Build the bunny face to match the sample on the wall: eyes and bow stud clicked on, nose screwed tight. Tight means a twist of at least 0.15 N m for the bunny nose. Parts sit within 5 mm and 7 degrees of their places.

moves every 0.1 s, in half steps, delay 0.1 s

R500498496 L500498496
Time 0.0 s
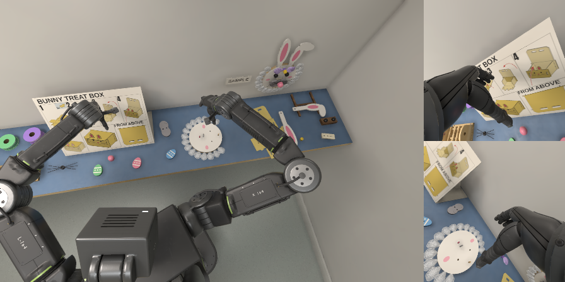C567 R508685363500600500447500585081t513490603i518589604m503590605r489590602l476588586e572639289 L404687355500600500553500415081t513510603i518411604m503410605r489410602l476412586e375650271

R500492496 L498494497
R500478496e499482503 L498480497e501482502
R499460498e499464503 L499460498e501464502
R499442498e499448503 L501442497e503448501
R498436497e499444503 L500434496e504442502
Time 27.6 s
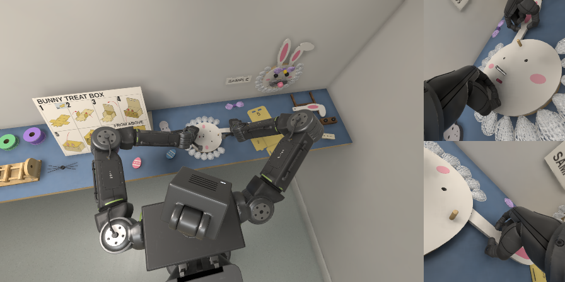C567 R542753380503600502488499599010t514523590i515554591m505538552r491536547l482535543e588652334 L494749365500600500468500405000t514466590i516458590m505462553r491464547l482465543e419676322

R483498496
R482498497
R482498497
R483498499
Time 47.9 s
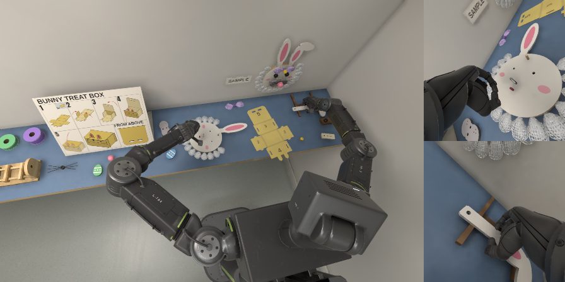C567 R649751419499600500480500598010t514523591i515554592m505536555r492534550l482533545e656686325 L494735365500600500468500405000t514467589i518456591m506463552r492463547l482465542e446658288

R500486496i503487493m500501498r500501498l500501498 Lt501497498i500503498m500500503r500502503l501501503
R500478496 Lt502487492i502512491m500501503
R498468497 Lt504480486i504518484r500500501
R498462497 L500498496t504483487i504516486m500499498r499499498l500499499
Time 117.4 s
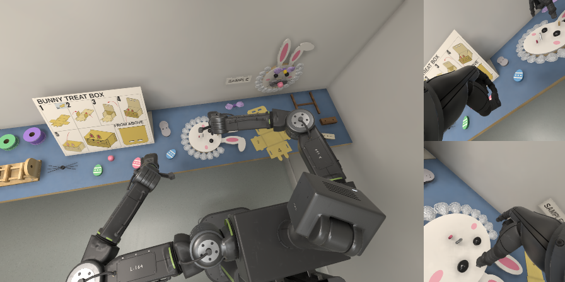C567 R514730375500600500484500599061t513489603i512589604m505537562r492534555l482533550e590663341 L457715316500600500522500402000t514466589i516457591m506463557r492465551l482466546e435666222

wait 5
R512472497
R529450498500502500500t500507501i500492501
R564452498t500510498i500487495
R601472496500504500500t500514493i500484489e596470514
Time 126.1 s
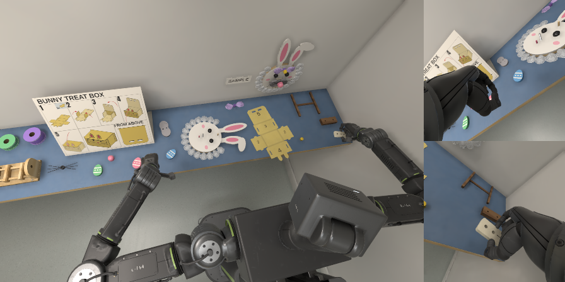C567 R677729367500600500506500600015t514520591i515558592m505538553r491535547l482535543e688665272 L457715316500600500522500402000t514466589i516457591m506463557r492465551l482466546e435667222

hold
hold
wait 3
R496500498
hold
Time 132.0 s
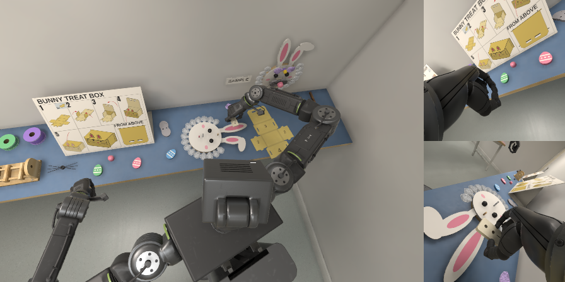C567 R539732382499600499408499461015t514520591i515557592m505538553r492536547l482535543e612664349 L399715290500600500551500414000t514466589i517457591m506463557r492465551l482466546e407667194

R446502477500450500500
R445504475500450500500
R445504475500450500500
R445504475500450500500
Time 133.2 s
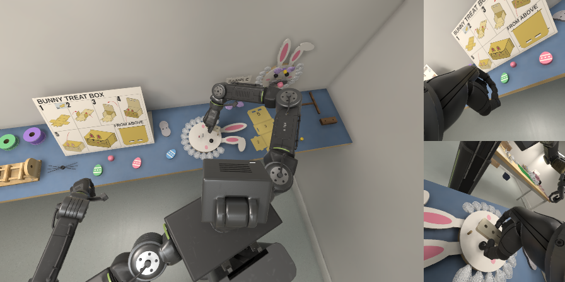C567 R515734372500600499463499407015t514520591i515557592m505538553r492536547l482535543e584665364 L399715290500600500551500414000t514466590i517457591m506463557r492465551l482466546e407667193

R445504475500450500500e407482520
R446504477500450500500e405482517
R447506476500450500500e402480509
R449508478500452500500e404486505
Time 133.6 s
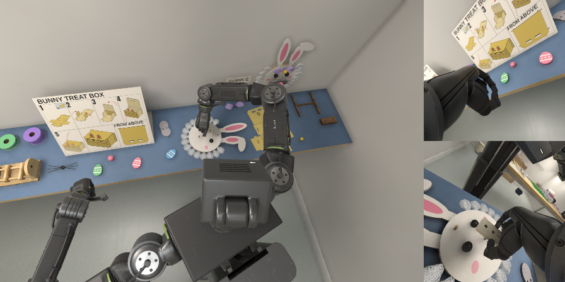C567 R506735369501600498489498401015t514520591i515557592m505538553r492536547l482535543e570663367 L399715290500600500551500414000t514466590i517457591m506463557r492465551l482466546e407667193

R455514481501458502500e414490502
R464520484500466500500e431502498
R479518489501478502500
hold
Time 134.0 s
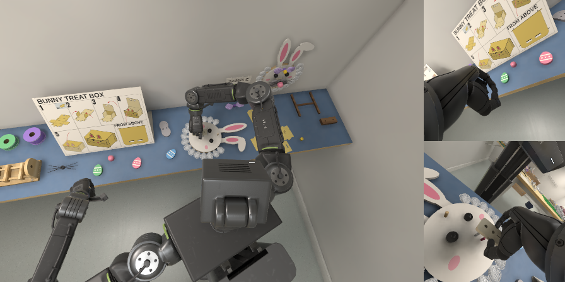C567 R499737366501600498511498401015t514520591i515557592m505538553r492536547l482535543e556661368 L399715289500600500551500414000t514466590i517457591m506463557r492465551l482466546e407667193

hold
hold
hold
hold
hold
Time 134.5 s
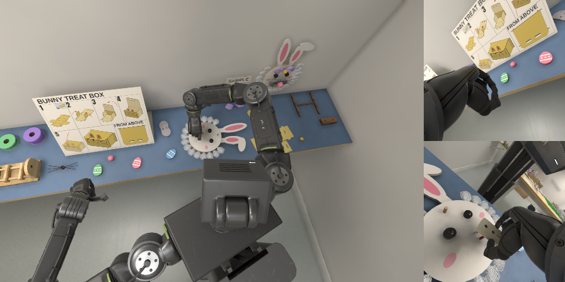C567 R498738365500600499515498401015t514520591i515557592m505538553r492536547l482535543e554662368 L399715289500600500551500414000t514466590i517457591m506463557r492465551l482466546e407667193

hold
R504500502
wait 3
Lt501499499
hold
hold
R503500498499498498500
R505504497
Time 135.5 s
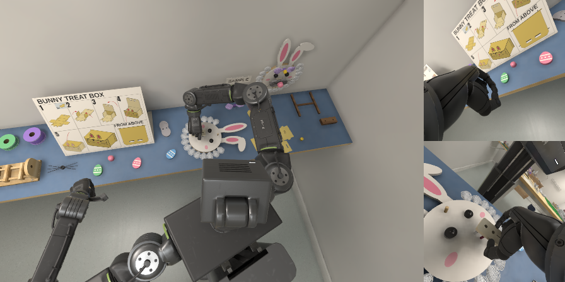C567 R498738366500600499514499401015t514520591i515557592m505538553r492536547l482535543e554662368 L399715289500600500551500414000t514466590i517457591m506463557r492465551l482466546e407667193

R505510497498498497500e488502500
R503514498e487504498
R503514498
R502514499
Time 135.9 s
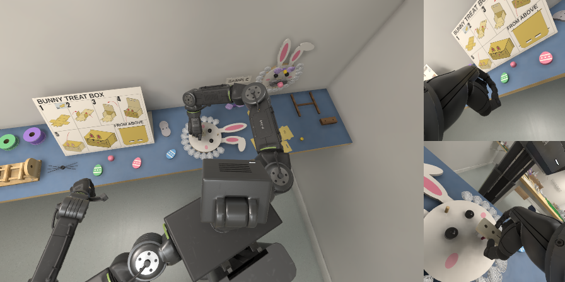C567 R499740365502600498515497401015t514520591i515557592m505538553r492536547l482535543e552662367 L399715289500600500551500414000t514466590i517457591m506463557r492465551l482466546e407667193

R503514498
R503514498
R503514498
R502516499
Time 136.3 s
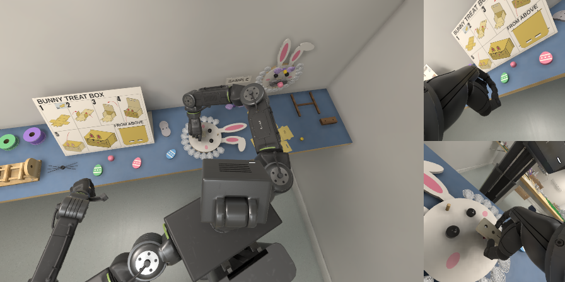C567 R499742365502600498516497401015t514520591i515557592m505538553r492536547l482535543e552664367 L399715289500600500551500414000t514466590i517457591m506463557r492465551l482466546e407667193

R502516499
R502516499
R502514499
R503514498 Lt501498499
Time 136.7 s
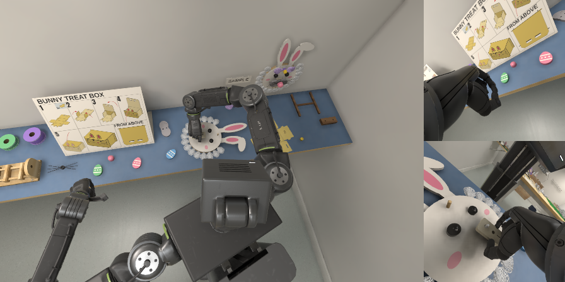C567 R499745365502600497515497401015t514520591i515557592m505538553r492536547l482535543e551666367 L399715289500600500551500414000t514466590i517457591m506463557r492465551l482466546e407667193

R504514500
R504516500
R504514500
R502514499
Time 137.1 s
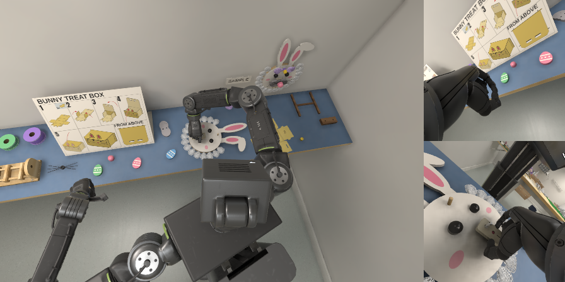C567 R499747365502600497515497401015t514520591i515557592m505538553r492536547l482535543e551667367 L399715289500600500551500414000t514466589i517457591m506463557r492465551l482466546e407667193

R502512499
hold
hold
R502500499
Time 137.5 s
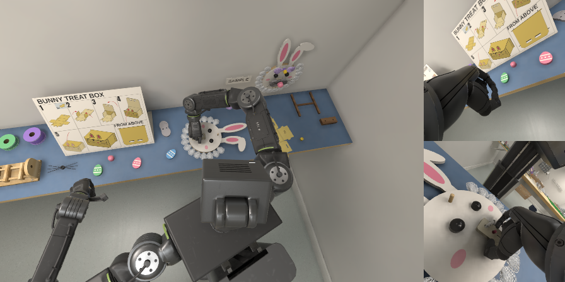C567 R499749365502600498515497401015t514520590i515558592m505538553r492536547l482535543e550668367 L399715289500600500551500414000t514466589i517457591m506463557r492465551l482466546e407667193

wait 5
Rt501507498i501491497
R503500498t500504499i500495499
Rt500499500i500499500
Ri500501500
Rt500498500i500502500
Rt500497500i500503500
Rt500496500i500504500
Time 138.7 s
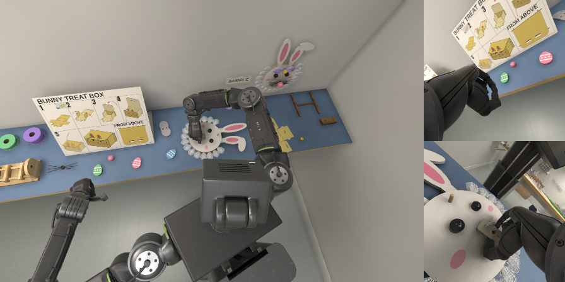C567 R499749365502600498516497401017t514519590i514559592m505538553r492536547l482535543e550668367 L399715289500600500551500414000t514466589i517457591m506463557r492465551l482466546e407667193

Rt499494500i499506500m500499504r500499503l500499503
R502498499t499495500i499506500m500499506
R503490501t499496500i499505499m500499506r500498504l501498503
R503478501t500497500i499502499m500500505r500499504l500499504
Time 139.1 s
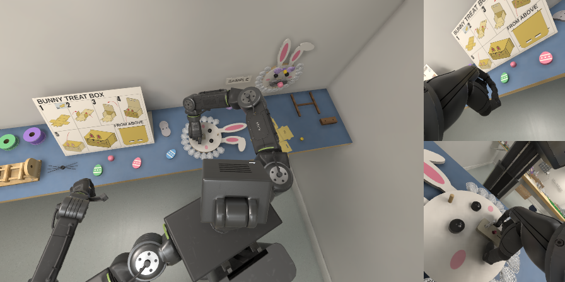C567 R499749365502600498515497401025t513513590i514565592m505537557r492535550l482534546e550668367 L399715289500600500551500414000t514466589i517457591m506463557r492465551l482466546e407667193

R503460501t501500500i500499500m500500504r500499504
R502442499t500502500r500500504l500500503e511462503
R502426499r500500502e507442500
R503420498t500502500e503428498
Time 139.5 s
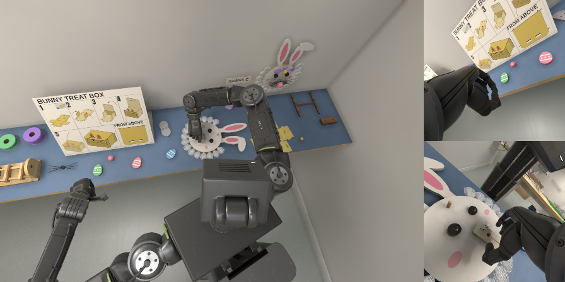C567 R499741365502600498515498401025t513513590i513565591m505537562r492534555l482533550e552663367 L399715289500600500551500414000t514466589i517457591m506463557r492465551l482466546e407667193

R503436498e501442497
hold
hold
R503494501
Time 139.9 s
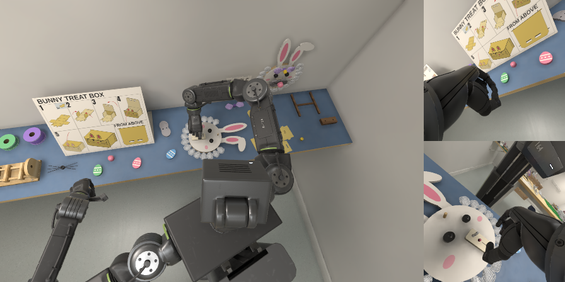C567 R499733365502600498515498401024t513514590i513565591m505537562r492534555l482533550e552655367 L399715289500600500551500414000t514466589i517457591m506463557r492465551l482466546e407667193

hold
hold
R496476500498506501500e496484498
R488456503500512500500t499497500i499503500e495470496
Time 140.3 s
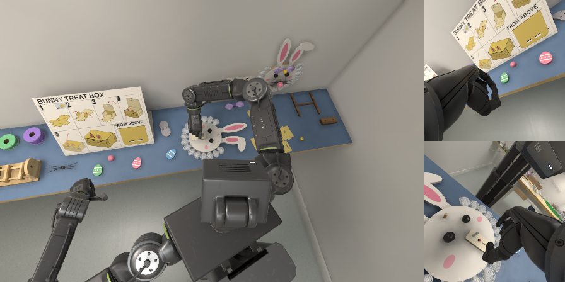C567 R499733365502600498515497401024t513514590i513565591m505537562r492534555l482533550e552655367 L399715289500600500551500414000t514466589i517457591m506463557r492465551l482466546e407667193

R473458510500524500500t499494501i499505500e488474496
R459476514501536502500
R451496519501544502500
R444510520501548502500e487530501
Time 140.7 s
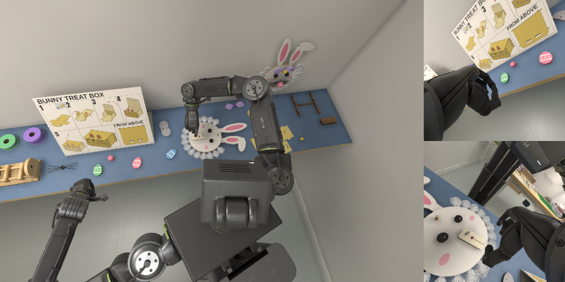C567 R493728367502600497499497400032t512509591i513569591m505537562r492534555l482533550e551652367 L399715289500600500551500414000t514466589i517457591m506463557r492465551l482466546e407667193

R444514520501550502500e483536503
R444518520501550502500e485538502
R444518520501550502500e487540501
R443518519501550502500e491544501
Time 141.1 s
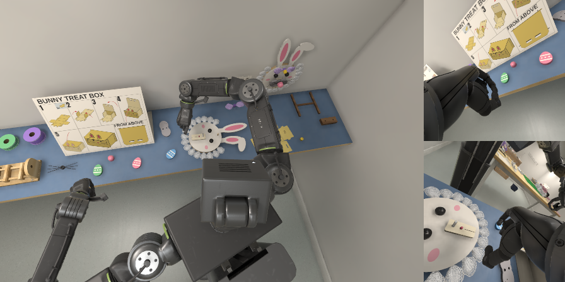C567 R484730370501600497473498404032t512508591i513570591m505537562r492534555l482533550e548657367 L399715289500600500551500414000t514466589i517457591m506463557r492465551l482466546e407667193

R443520519501550502500e490542499
R443520519501552502500e487542498
R443518521503552501500e485538498
R443518521503552501500
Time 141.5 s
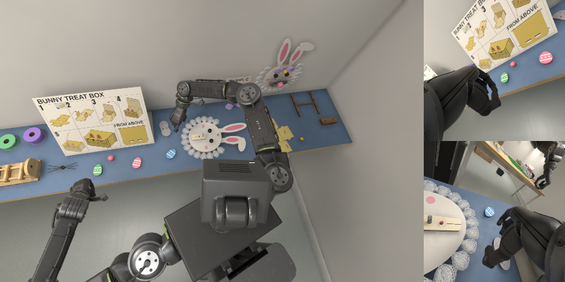C567 R476733373500600497451498413032t512508591i513570591m505537562r492534555l482533550e547662367 L399715289500600500551500414000t514466589i517457591m506463557r492465551l482466546e407667193

R444518520503550501500
R444518520501550502500
R443518519501550502500e477524493
R442518520503550501500e478522490
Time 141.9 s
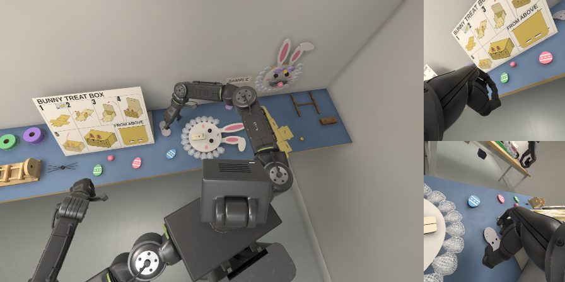C567 R465736377500600498427499431032t512508591i513570591m505537562r492534555l482533550e543667366 L399715289500600500551500414000t514466589i517457591m506463557r492465551l482466546e407667193

R443520519503550501500e473520491
R446522519503550501500e470514490
R454526517503542501500
R462530512503534501500
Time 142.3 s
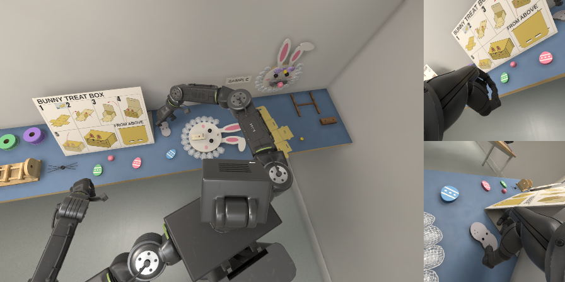C567 R457739379500600499414500450032t512508591i513570591m505537562r492534555l482533550e540669365 L399715289500600500551500414000t514466589i517457591m506463557r492465551l482466546e407667193

R476524508503522501500
hold
R497504502501506502500
hold
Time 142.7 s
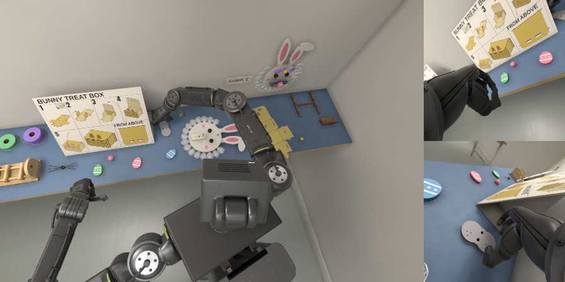C567 R453743380500600499408500461032t512508591i513570591m505537562r492534555l482533550e536671363 L399715289500600500551500414000t514466589i517457591m506463557r492465551l482466546e407667193

hold
hold
R506512494
R507524489
R509534485501500502500
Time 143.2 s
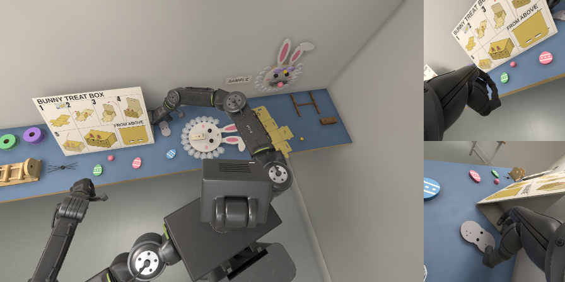C567 R453744380500600499408500461032t512508591i513570591m505537562r492534555l482533550e536672363 L399715289500600500551500414000t514466589i517457591m506463557r492465551l482466546e407667193

R508538486
R507538489
R506536494
R503530498
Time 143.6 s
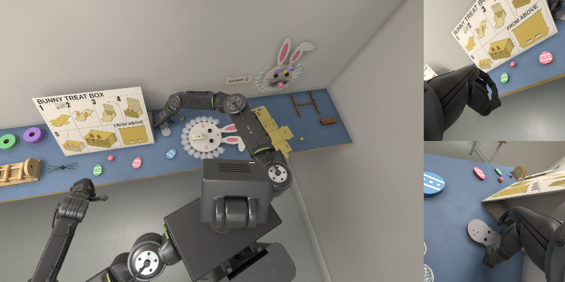C567 R454750378499600500408499461032t512508591i513570591m505537562r492534555l482533550e537676363 L399715289500600500551500414000t514466589i517457591m506463557r492465551l482466546e407667193

R503524498
R503516498
hold
hold
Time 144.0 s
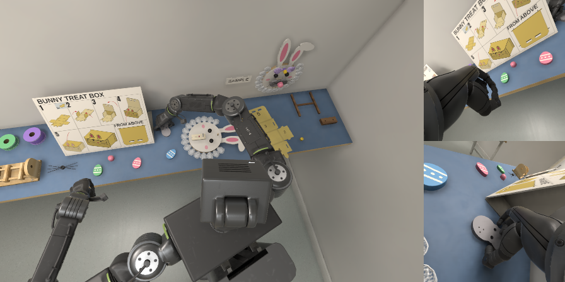C567 R454753378499600500408499461033t513508591i513570591m505537562r492534555l482533550e536678362 L399715289500600500551500414000t514466589i517457591m506463557r492465551l482466546e407667193

hold
hold
R502502499500500500500t501505499i501495500
Li500502499
Ri501495500
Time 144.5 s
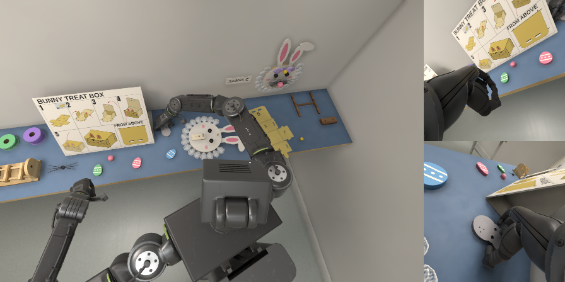C567 R454753378500600500408500461030t513510591i513568591m505537562r492534555l482533550e536678362 L399715289500600500551500414000t514466589i517457591m506463557r492465551l482466546e407667193

R503498498t501505500i501495500
R503498498i500495500
Ri500495500
R503500498t500501500i500498500
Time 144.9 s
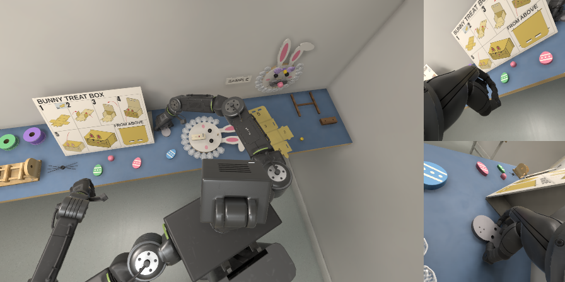C567 R454753378500600500408500461023t513514591i514563591m505537562r492534555l482533550e536678362 L399715289500600500551500414000t514466589i517457591m506463557r492465551l482466546e407667193

Rt500504499i501495499m500500498r500500499l500500499
Rt500508498i501492497m500500497r500500497l501500498
hold
Rt500509498i501491497m500500497l501500498
